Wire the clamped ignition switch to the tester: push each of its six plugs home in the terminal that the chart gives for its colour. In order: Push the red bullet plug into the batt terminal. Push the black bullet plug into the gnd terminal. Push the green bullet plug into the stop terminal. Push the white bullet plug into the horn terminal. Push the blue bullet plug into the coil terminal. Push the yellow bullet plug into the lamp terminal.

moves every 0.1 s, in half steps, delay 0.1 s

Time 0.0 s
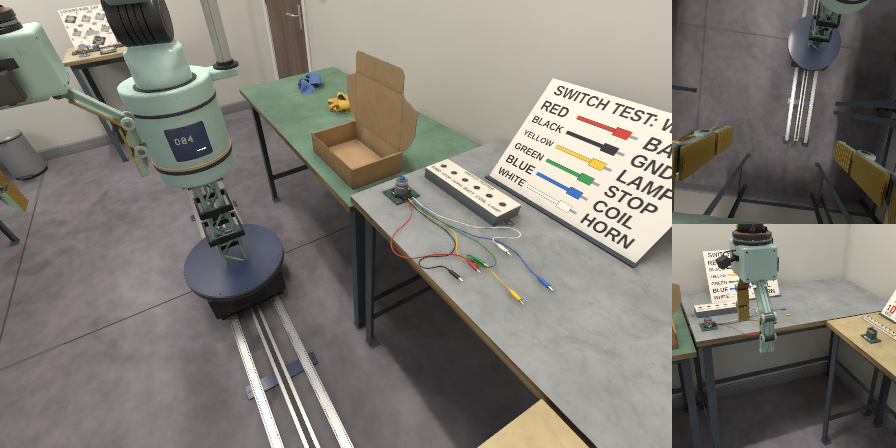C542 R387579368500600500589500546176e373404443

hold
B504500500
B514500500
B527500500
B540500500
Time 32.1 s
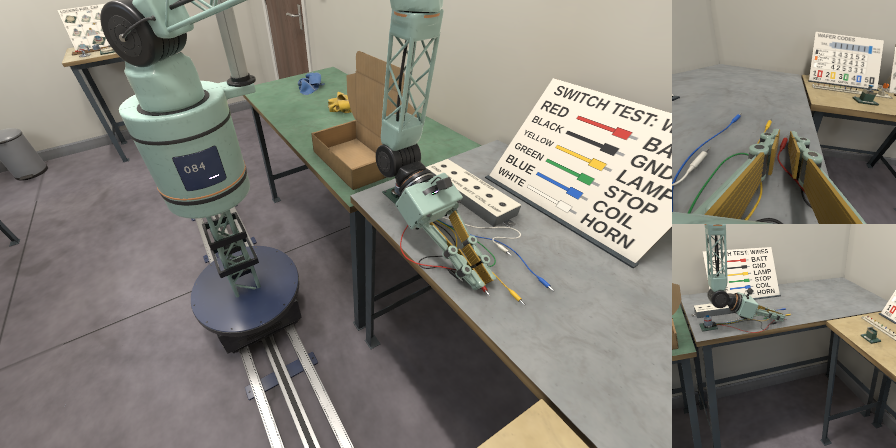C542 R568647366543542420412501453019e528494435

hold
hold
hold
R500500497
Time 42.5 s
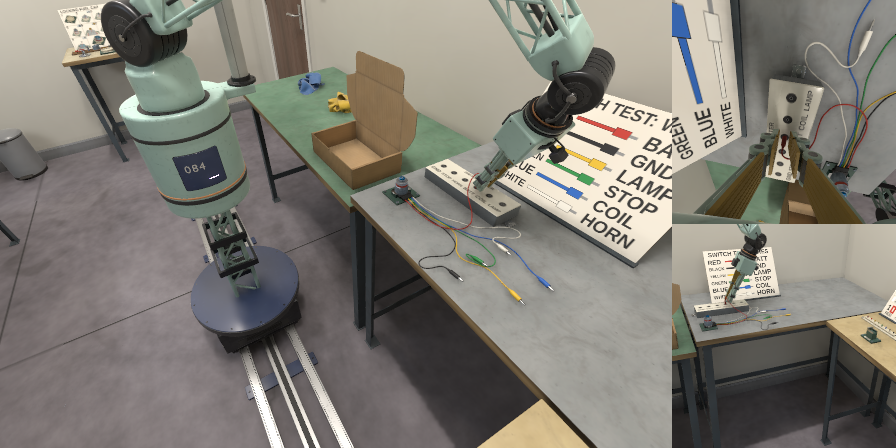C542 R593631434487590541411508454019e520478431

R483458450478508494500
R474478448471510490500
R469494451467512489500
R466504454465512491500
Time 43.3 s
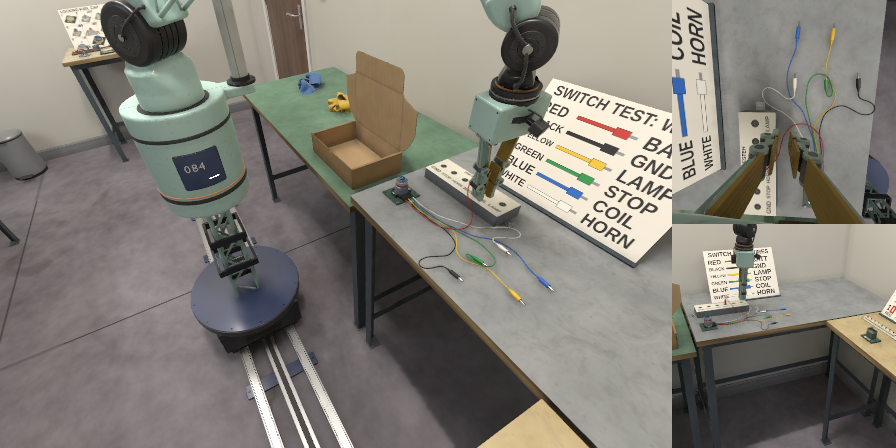C542 R581627413504600502405504468019e507451438

R472504465467508492500
R477506469471506493500
R481506476476504494500
R483506480477502496500
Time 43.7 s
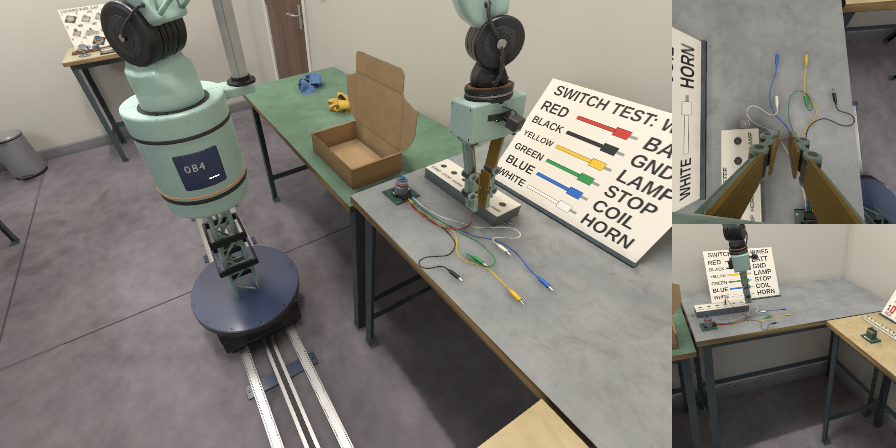C542 R576628406510598483404505472019e505447442

R485506481479502497500
R485506481480504496500
R486506482483502495500
R486506485483500495500
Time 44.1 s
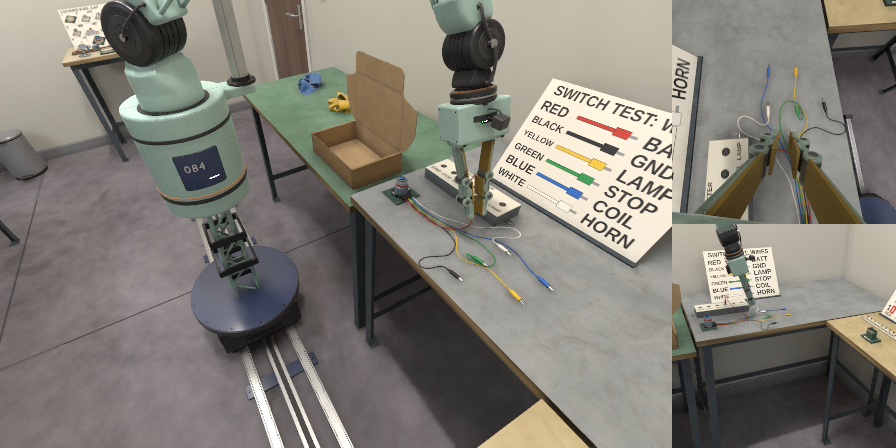C542 R572629402513595471404505473019e506446444

R486506482483500495500
R486508482483502495500
R483508480480500496500
R483508480478498494500
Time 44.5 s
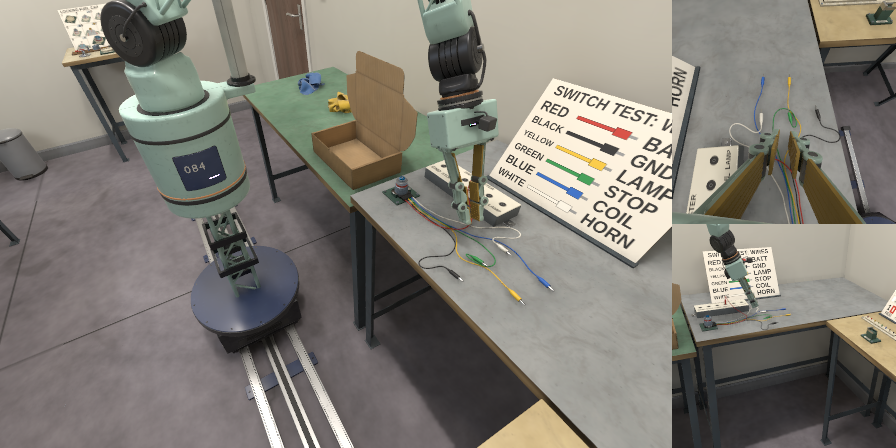C542 R569631398517590460404505472019e507447446

R484508478480498493500
R483510477480498493500
R478516473473496492500
R477518469468494491500
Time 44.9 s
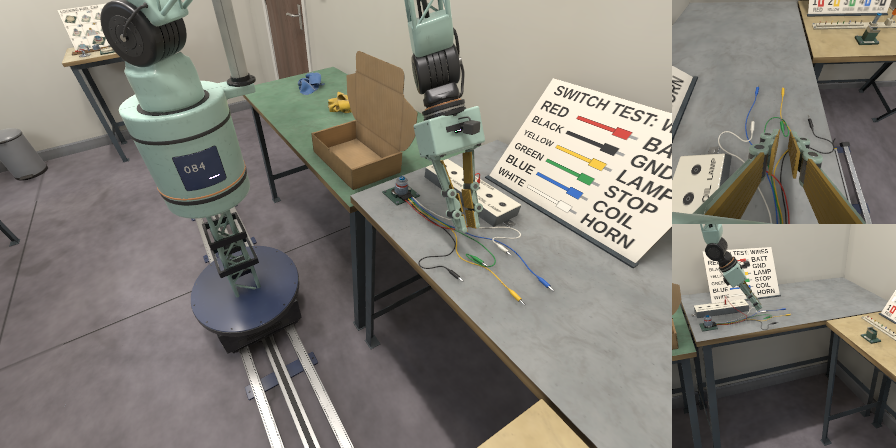C542 R565633393523582447405506469019e511451447

R475520468467490489500
R474520466465486488500
R474522466465486488500
R472522465464486489500
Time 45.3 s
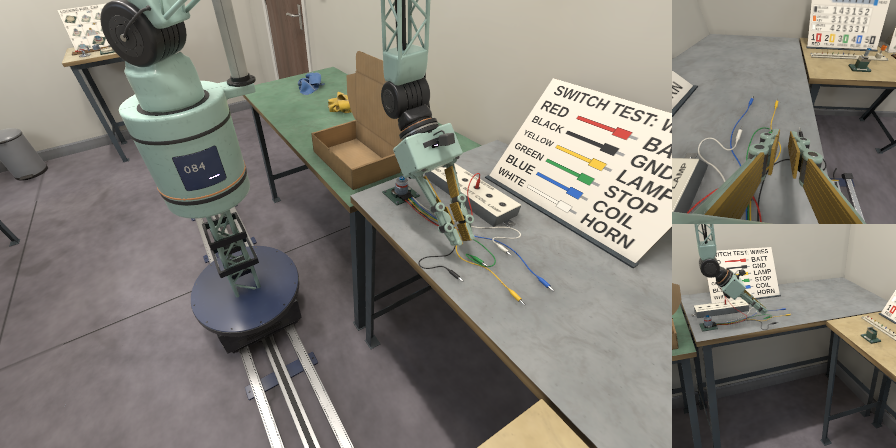C542 R560637386535566433409506459019e518464446

R472524465464486489500
R471524466465486488500
R475522470468488491500
R479516476473490492500
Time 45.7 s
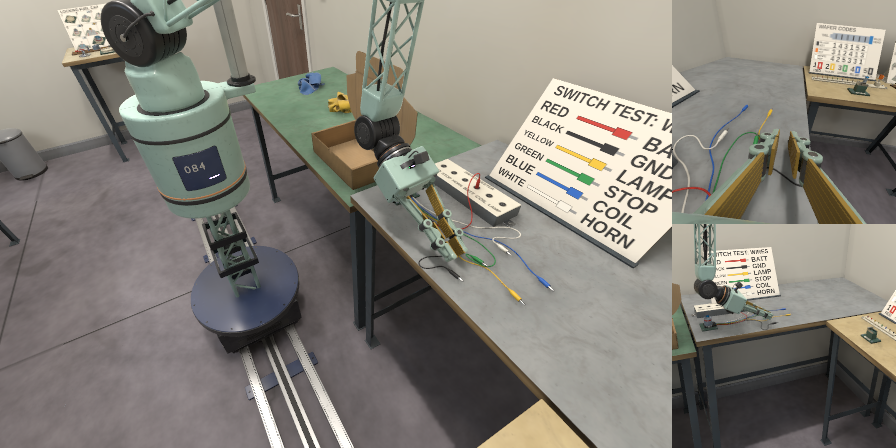C542 R555641379546548425414502448019e525483439

R488510487
R494504495491498498500
R497500497
hold
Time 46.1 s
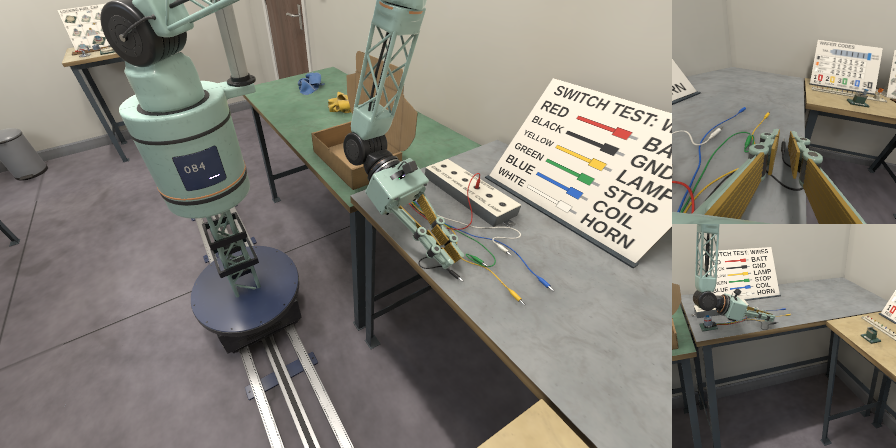C542 R554642378550541424416500446019e527490437

hold
hold
hold
R501510496
R504522493
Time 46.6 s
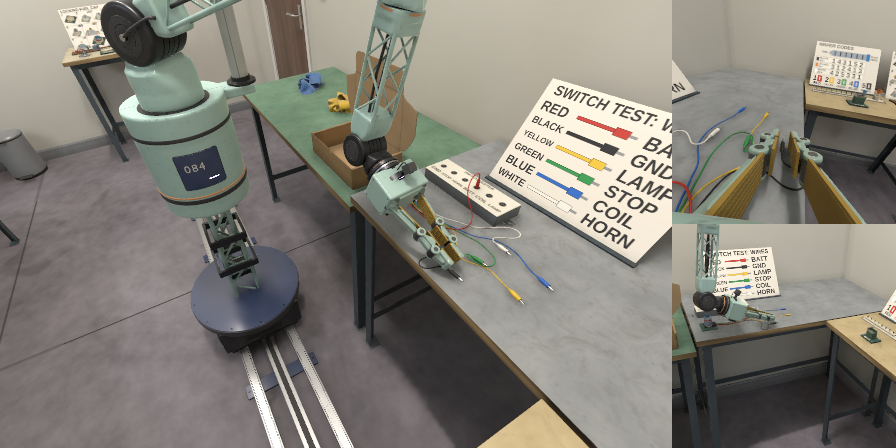C542 R553643377549541423416500446019e527491437

R505528491
R504522493500502500500
R501514496
hold
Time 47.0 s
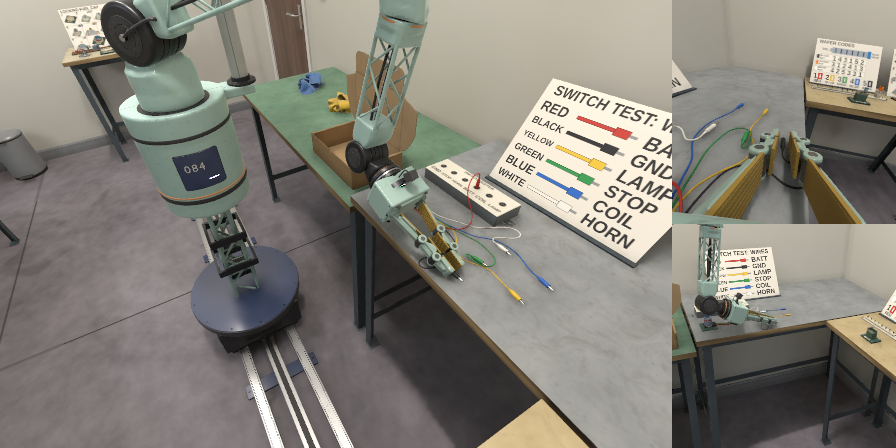C542 R554648375549541423415500447019e529496436

hold
R500502500500500500490
R500502500500500500490
R500502500500500500490
